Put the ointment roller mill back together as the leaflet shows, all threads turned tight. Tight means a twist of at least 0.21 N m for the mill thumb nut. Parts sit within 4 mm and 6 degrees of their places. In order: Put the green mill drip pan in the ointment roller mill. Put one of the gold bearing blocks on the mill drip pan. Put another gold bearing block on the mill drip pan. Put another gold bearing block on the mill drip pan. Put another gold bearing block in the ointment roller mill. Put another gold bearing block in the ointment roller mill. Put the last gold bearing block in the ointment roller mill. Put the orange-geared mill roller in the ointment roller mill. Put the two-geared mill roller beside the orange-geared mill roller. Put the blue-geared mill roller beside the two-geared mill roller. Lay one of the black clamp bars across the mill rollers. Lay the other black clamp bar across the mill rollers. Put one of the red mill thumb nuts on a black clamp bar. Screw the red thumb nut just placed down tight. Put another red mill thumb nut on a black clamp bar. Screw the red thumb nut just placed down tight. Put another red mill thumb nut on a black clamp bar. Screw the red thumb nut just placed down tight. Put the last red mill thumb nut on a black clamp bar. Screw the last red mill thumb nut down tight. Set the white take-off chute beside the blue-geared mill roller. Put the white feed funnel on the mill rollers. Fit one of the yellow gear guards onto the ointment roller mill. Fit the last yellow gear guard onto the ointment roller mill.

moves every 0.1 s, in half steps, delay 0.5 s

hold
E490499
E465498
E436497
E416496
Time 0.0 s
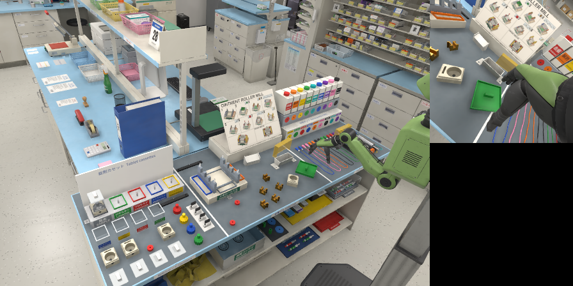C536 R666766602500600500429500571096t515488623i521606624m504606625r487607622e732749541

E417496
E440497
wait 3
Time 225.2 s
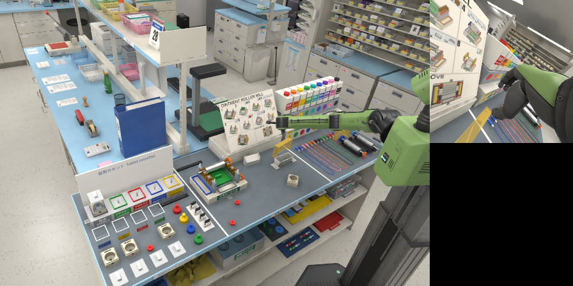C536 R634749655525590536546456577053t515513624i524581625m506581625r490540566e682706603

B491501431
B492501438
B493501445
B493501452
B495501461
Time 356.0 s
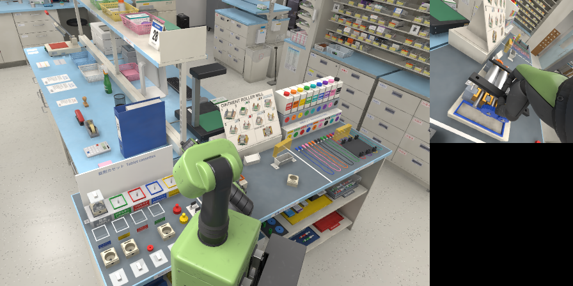C536 R505761562502600504584497553006t516532606i518561608m506546563r489543556e515703479

R501498498
hold
hold
B506500505
B514500511
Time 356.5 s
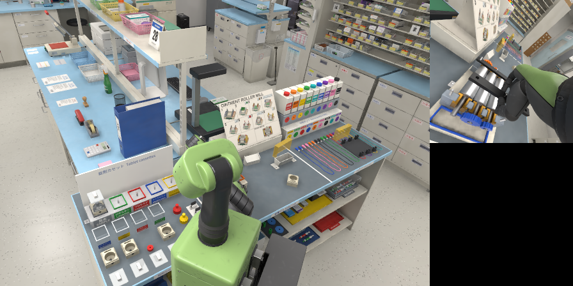C536 R515758560509599496586494550006t517532606i518561608m506546563r489543556e517701480

Rt502505497 B516500513
hold
hold
hold
hold
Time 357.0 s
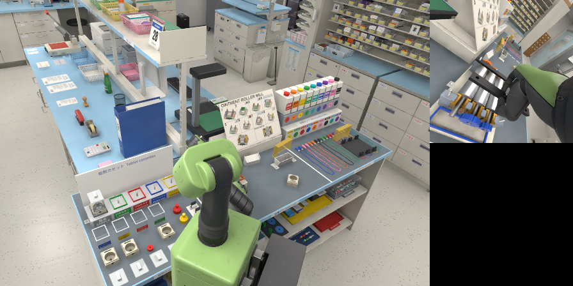C536 R514758560510599496586494551006t517532606i518561608m506546563r489543556e516701480

hold
hold
hold
hold
hold
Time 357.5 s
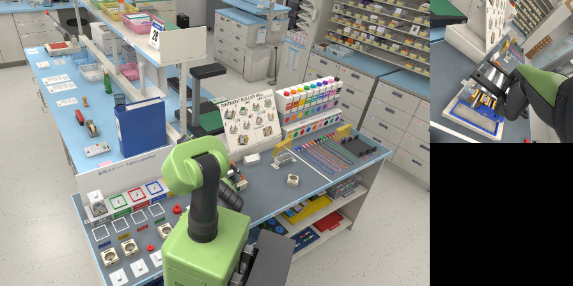C536 R506758561510599497585494553006t518532607i518560608m506546563r489543556e510701482

hold
hold
R497496501
R498486499e500488500
R501480498e500480500
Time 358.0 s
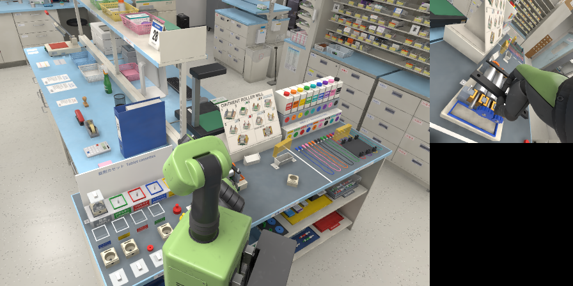C536 R505759562510599496585493553006t518532607i518560608m506546563r489543556e510701482

R502484497
hold
Rt499505497i501492496
hold
hold
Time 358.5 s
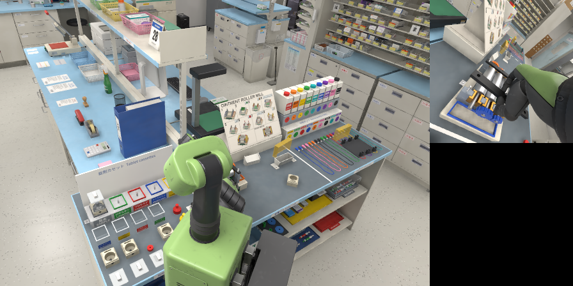C536 R505756562510599497585494553006t518532607i518560608m506546563r489543556e510699482

R500502500498496499500
R498510499496490500500
R498526499496488500500
R498536499497490501500
R500534500499494502500
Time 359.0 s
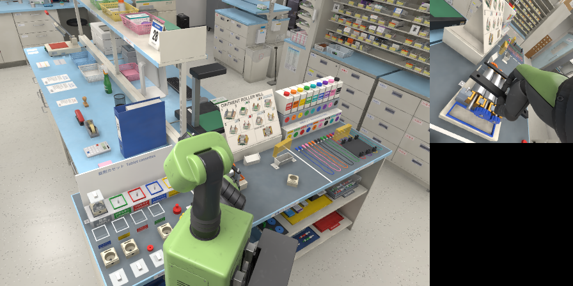C536 R506756562510599496585493553006t518532607i518560608m506546563r489543556e510698482

R500526500501498503500
hold
R499504497
hold
hold
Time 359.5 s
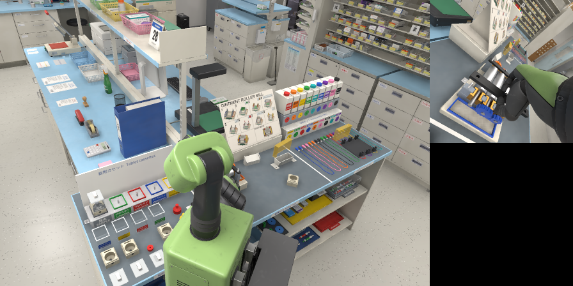C536 R506760561510599494581495559006t518532607i518561608m506546563r489543556e509699481

hold
R500498500502504501500
R501498498504506500500
R499498497504504500500
hold
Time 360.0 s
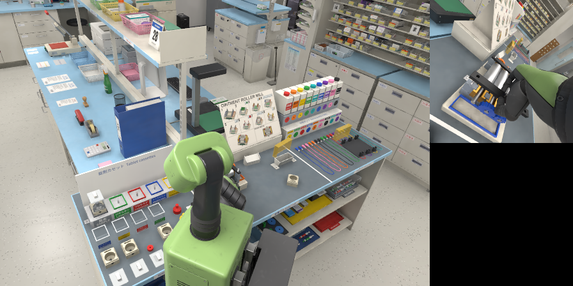C536 R506764561509599495580496559006t518532607i518561608m506546563r489543556e508700481

hold
hold
hold
R500502500
R500512500e500510500
R500518500e500520500
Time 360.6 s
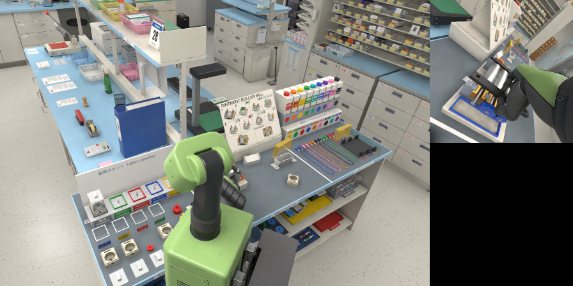C536 R506764561509600497582495557006t517532607i518561608m506546563r489543556e509701481

R500516500e500518500
hold
hold
hold
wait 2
R498498499
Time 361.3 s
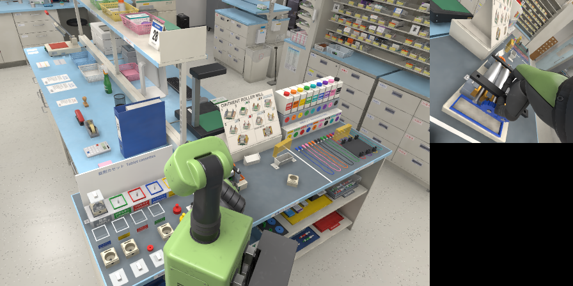C536 R506767561509600497582495557006t518532607i518561608m506546563r489543556e509704481

R498488499e500490500
R501480498e500482500
R501482498e500482500
hold
hold
hold
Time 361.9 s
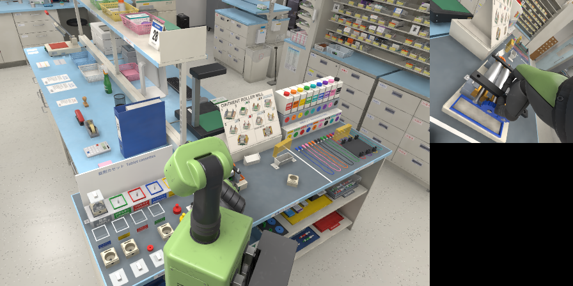C536 R506767561509600497582495557006t518532607i518561608m506546563r489543556e509704481

hold
hold
hold
hold
hold
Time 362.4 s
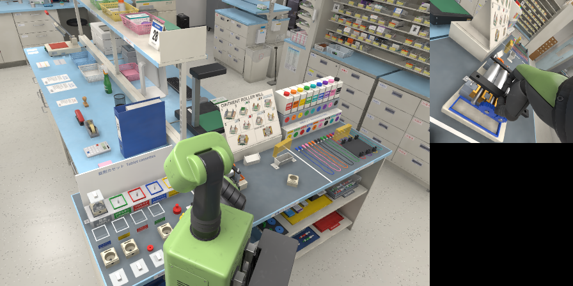C536 R506765561509600497582495557006t517532607i518561608m506546563r489543556e509701481

hold
hold
R500500500
R500508500e500510500
R500516500e500518500
R500516500e500518500
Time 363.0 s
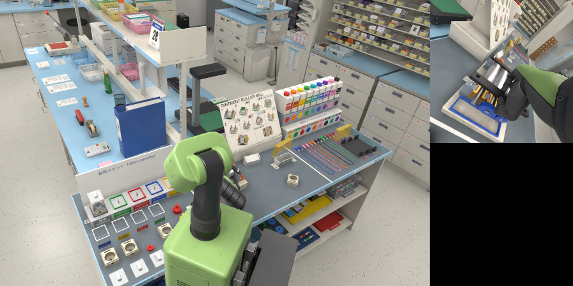C536 R506764561509600497582495557006t517532607i518561608m506546563r489543556e509701481

hold
hold
hold
hold
hold
R498498499
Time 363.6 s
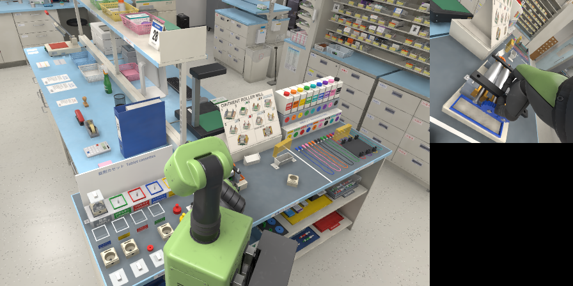C536 R506767561509600497582495557006t518532607i518561608m506546563r489543556e509704481

R498490499e500490500
R499482497e500482500
R501484498e500484500
hold
hold
hold
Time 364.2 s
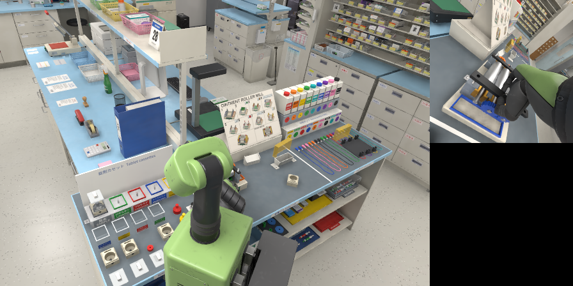C536 R506767561509600497582495557006t518532607i518561608m506546563r489543556e509704481

hold
hold
hold
hold
hold
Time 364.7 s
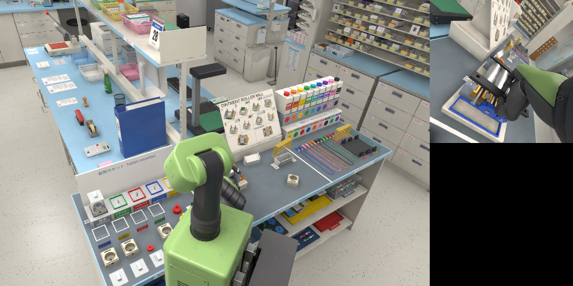C536 R506765561509600497582495557006t517532607i518561608m506546563r489543556e509701481

hold
hold
R498500499
R498508499e500510500
R500516500e500518500
R500512500
R500502500
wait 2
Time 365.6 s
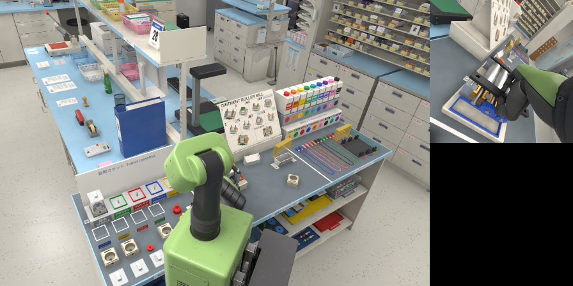C536 R506765561509600497582495557006t517532607i518561608m506546563r489543556e509702481

hold
hold
R500504500
R500514500e500516500
R498522499e500526500
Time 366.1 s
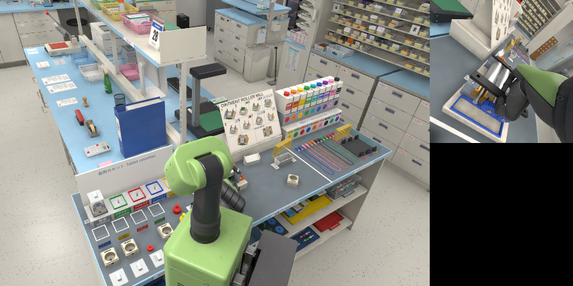C536 R506767561509600497582495557006t517532607i518561608m506546563r489543556e509703481

R500520500e500524500
hold
hold
hold
R499502502
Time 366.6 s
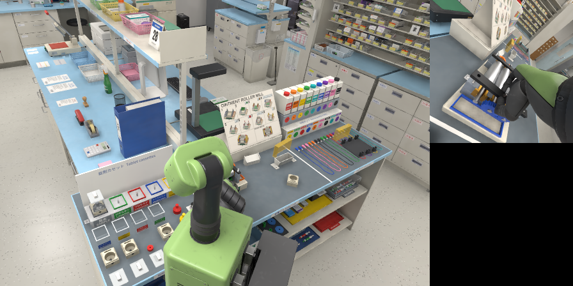C536 R506768561508600497582495557006t518532607i518561608m506546563r489543556e509705481

Rt500504499i502491496
hold
R500502500
Rt500503499i501494497
Rt500501499i500498499
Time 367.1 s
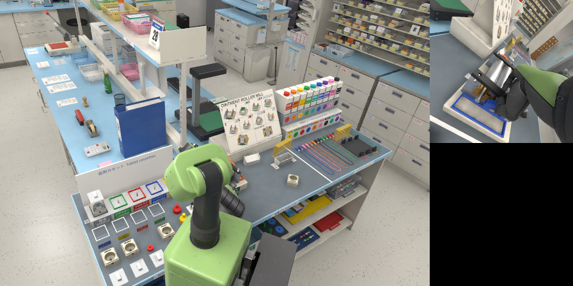C536 R506770561508600497582495557006t517532606i518561608m506546563r489543556e509707481

Rt500499500i500501500
Rt500497500i500503500
Rt500495501i500504499
Ri499503499
Rt500496501
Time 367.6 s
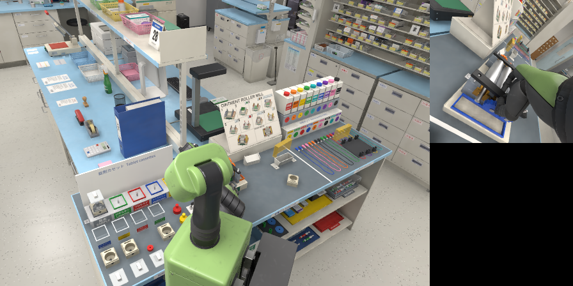C536 R506770561508600497582495557006t517532607i518561608m506546563r489543556e509707481

hold
Rt500497501
Rt500497501
hold
Rt500497501
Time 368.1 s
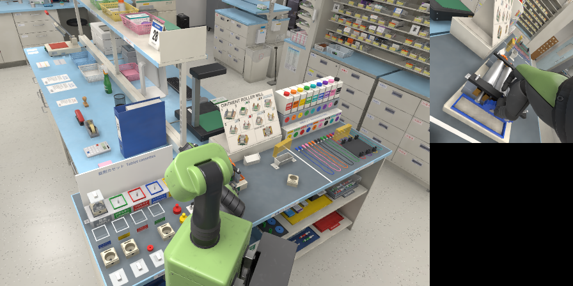C536 R506770562508600497582495557011t517529606i518565608m506546563r489543556e509707481

hold
R500500500
R500488500
R499476502499502497500t500498502
R500460500499502497500t500501500i500501500m500499503r500499503
R498454499499502494500t500503500m500498507r501498506
R500456500m500498507r501498508
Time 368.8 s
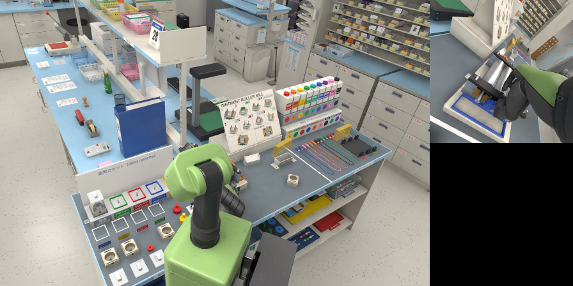C536 R506770562508600497582495557013t517527606i517565608m506546563r489543556e509707481

R500468500499502497500t501502500m500499507
R500484500m500500505r500500504
Ri500499500
Rm500500502r500500502
hold
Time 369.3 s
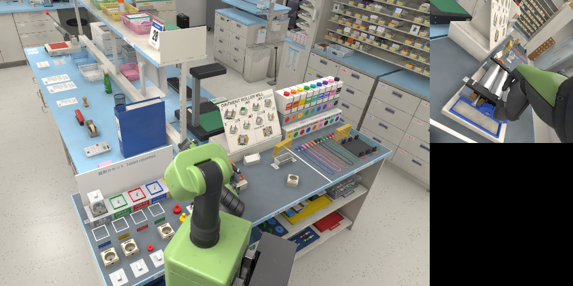C536 R505763562511599496582493556014t517526607i517566608m506544566r489542558e510706482

hold
Rt500496505i499505507m499500506
Rt500485514i499517515m499506525
Rt500472517i501530516m498531545
Rt498466511i506532509m498554544
Rt498474503i506520502m498549526
Ri505508500m503534507
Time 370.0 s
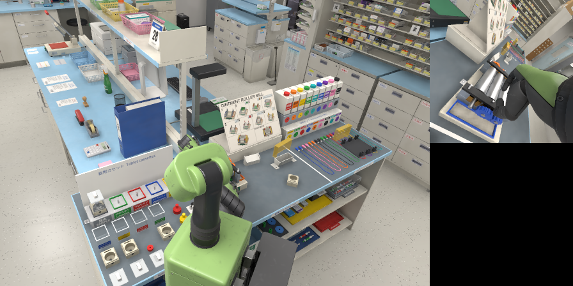C536 R506759562512599496583493556011t518529607i517566608m506543574r490540566e511705482

Rt499494499i503504499m503518500
hold
hold
hold
hold
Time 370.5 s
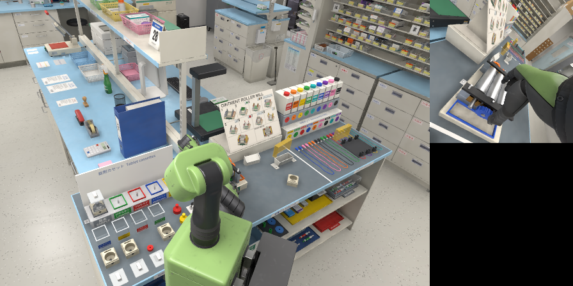C536 R506759562512599496583493556087t516494624i521602625m503589625r490540566e511705482

hold
R484496492504494498500t500505501i500491501m500495500
R467494481509488496500t500511501i500484501m500488500
R455496467513484494500t500515501i500485501m500488500
R452498453518480495500t500513500i500488500m500488500
R457502437518476495500t500512500i500488500m500488500
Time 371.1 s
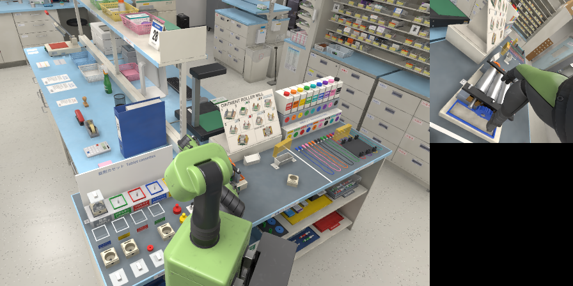C536 R505759562512599496583493556096t515488623i524606624m506607625r490540566e511705482

R466506427517476496500t499513500i500488500m500488500
R470510415515474498500t500513500i500494500m500488500
R476514407513472501500t500505500i500495500m500489500
R481516403510472504500t500503500i500497500m500495500
R486518402506472506500t500498500i500499500m500499500
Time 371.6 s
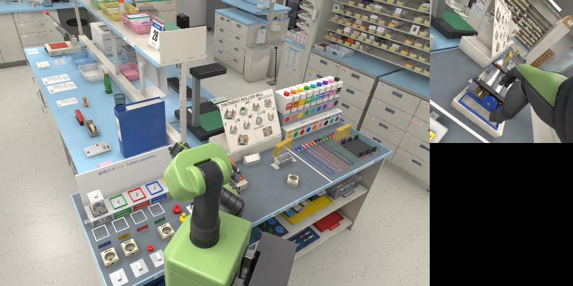C536 R495758552516598511572481566067t515505624i524585625m506590625r490541566e521714477

R491522402502472508500t500504500i500498500m500499500r500500499
R496524405499472509500t500502500i500499500r500499500
R497524418495474508500t500503500i500498500
R499522438495480508500t500507499i500496499m500496499r500500498
R498514466497488505500t500501500i500501500m500499500r500501500
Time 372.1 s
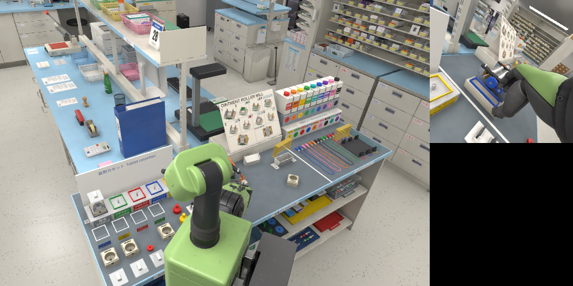C536 R490761531511596525556473578046t515515624i524576625m506577625r490541566e537718470

Ri500501500r500500501
R497502498
Rm500501500
B500500501
B501500508
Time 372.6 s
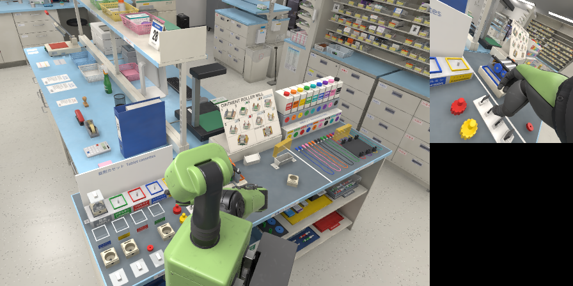C536 R489766510498597524539478590037t515521624i524573625m506574625r490540565e553715465

B502500522
R497500501 B503500539
R494500501 B504500553
B504500563
B505500570
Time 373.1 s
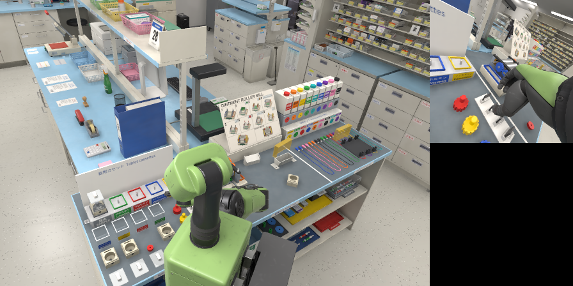C536 R488767509498597524538479590041t515519624i524575625m506575625r490540566e552716465

R498500499 B506500573
R499500499500500500500 B506500572
B505500569
B504500560
B504500548
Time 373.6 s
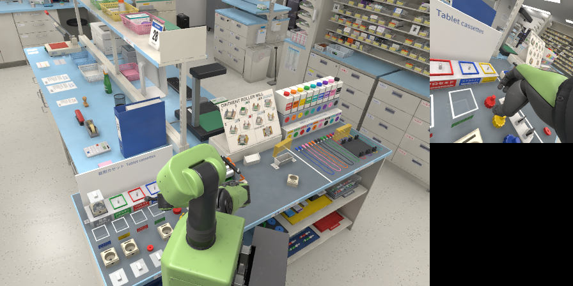C536 R461767504494597523522479595041t515519624i524575625m506575625r490540566e536716470

B503500533
R503500501 B502500517
R503500501
hold
R503500501
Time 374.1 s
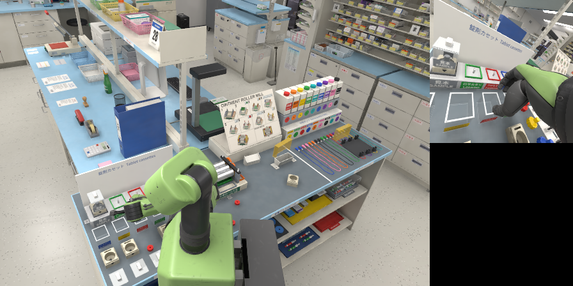C536 R423767486488597521497479598041t515519624i524575625m506575625r490540566e501716472

hold
hold
R502500499
R513506494499506498500
R528514488496514498500
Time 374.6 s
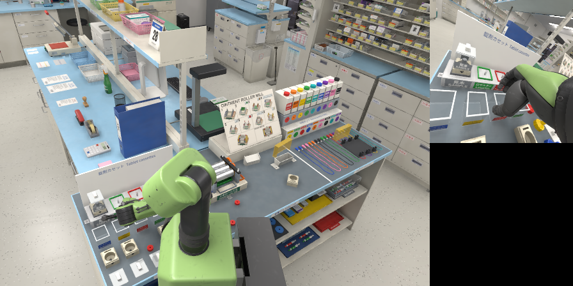C536 R420767483487597520494479598041t515519624i524575625m506575625r490540566e497716472

R541522480493522497500
R551528472492526495500
R553530468491526494500
R551530464491524494500
R547532462490524495500
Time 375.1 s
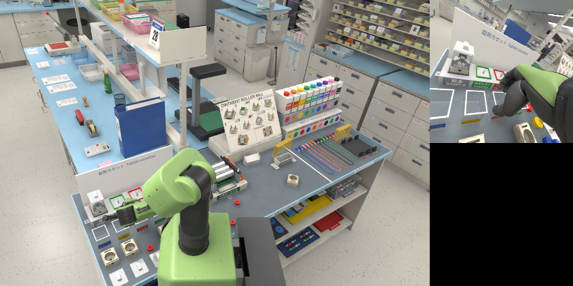C536 R422768483489597520497480598041t515519624i524575625m506575625r490540566e498716471

R545532459491524496500
R540534454489520497500
R535534453487518498500
R524536459487514498500
R515536467490508499500
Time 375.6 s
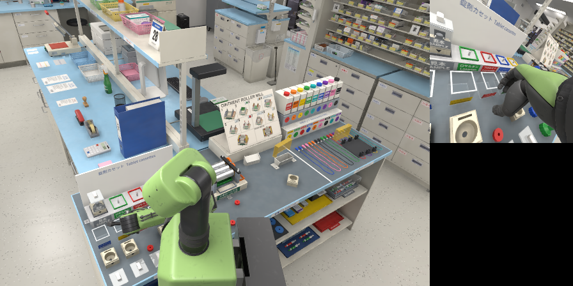C536 R435775475497599514518486597041t515519624i524575625m506575625r490540566e502723465

R506534482493504500500
R502528496496500500500
R498516501
R500506500
R500500500500500500500
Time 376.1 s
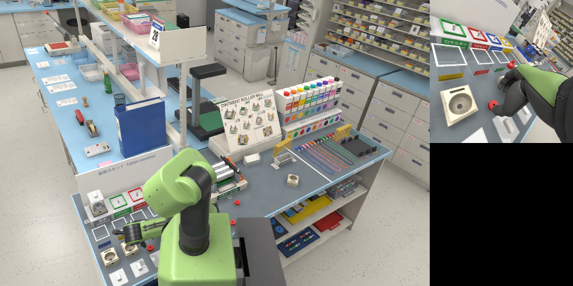C536 R444785463500600504534497594041t515519624i524575625m506575625r490540566e507732454

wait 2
R500514504498498501500
R503528510498496501500
R504532507497498499500
R503526501497500499500
R501514497
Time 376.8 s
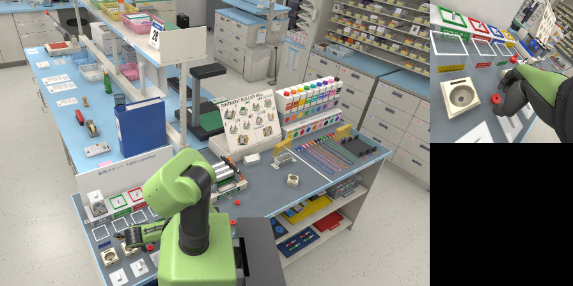C536 R445789462500600501534499594042t515519624i524575625m506575625r490540566e508733453

hold
R500500500500500500500
Rt500504500i500496500m500496500
Rt500512500i500488500m500488500
Rt500512500
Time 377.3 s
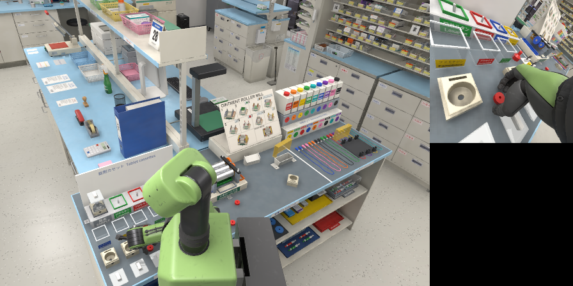C536 R445796463500600499533501594042t515519624i524575625m506575625r490540566e509733451

R499500498t500502500i500498500m500498500
Rt500505499i499498499m500498499r500501498
Rt501509497i499497498m500497498r500500497
Rt501512497i499494499m500494498
Rr500500497
Rt500509498r500500497
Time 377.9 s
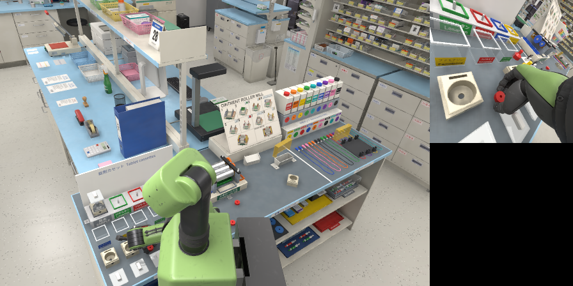C536 R445796463500600499533501594023t515528625i524565626m506566625r490540566e509733451

Ri500495499r500500497
Rr500500497
R500498500
R500490500r500501497e501490502
R500476500e501476502
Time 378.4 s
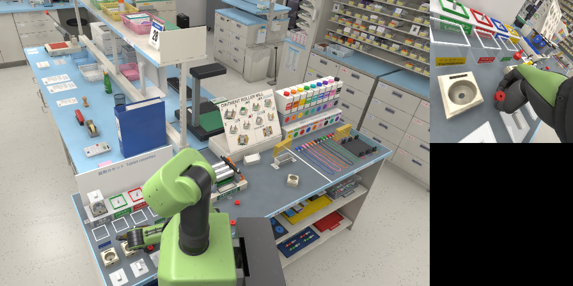C536 R445796463500600499533501594021t515530624i523565625m506566625r490540563e509733451

R500460500e501462502
R500448500r500501498e502454503
R500444500e500452504
R501450502e501452502
R501454502r500502499e501454502
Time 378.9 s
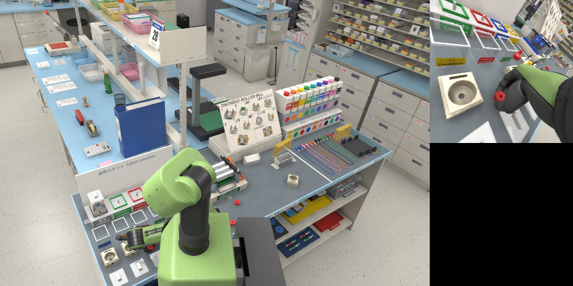C536 R445794463500600499533501594021t515530624i524565625m506566625r490541558e509731451

R500454500e501454502
R500454500e500454500
R500464500e501456497
R500480500e501472497
hold
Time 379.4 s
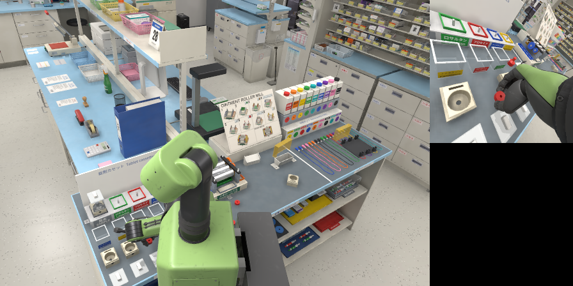C536 R445782463500600500533500594021t515530624i524565625m506566625r490542556e509721452

hold
hold
hold
R498498501
R484494517503500498500
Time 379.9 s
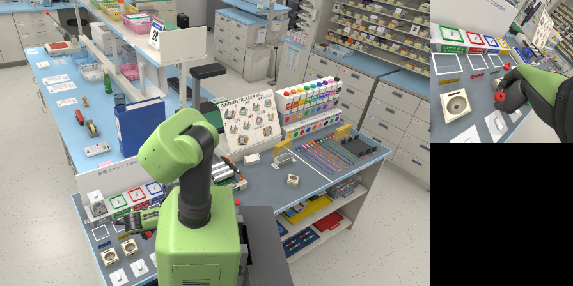C536 R445772463500600499533501594021t515530624i524565625m506566625r490544555e509710451

R468488536508502498500
R447480556510502497500
R436476567511504495500
R428474574509504495500
R428472574507504496500
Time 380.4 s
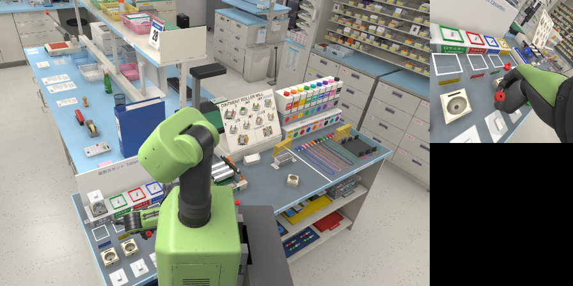C536 R444772464501600500533500594021t515530624i524565625m506566625r490544555e507710452

R431472575505504497500
R434472576503504498500
R434470580502506499500t502509498i499495499
R435470582499508498500
R437468581496508500500
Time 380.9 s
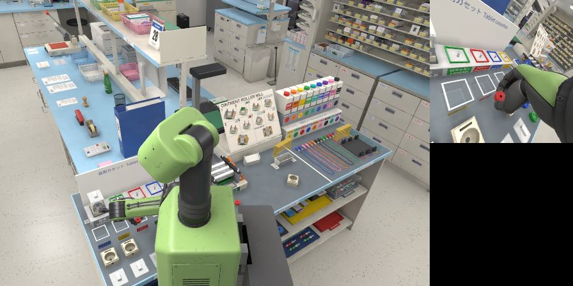C536 R428766482505600508536491593021t515530624i524565625m506566625r490544555e490709456

R442468578495506503500
R449470566494504506500
R460476550494502506500
R477486528
R492494510499500503500
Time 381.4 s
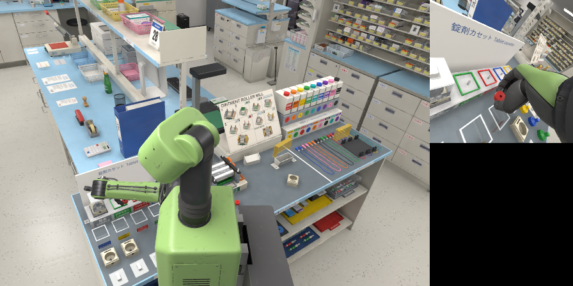C536 R412760501508599507541490591021t516530624i524565625m506565625r490544555e472705458

hold
hold
hold
Rt500509498i499495498m500496499 B499500493
B498500481
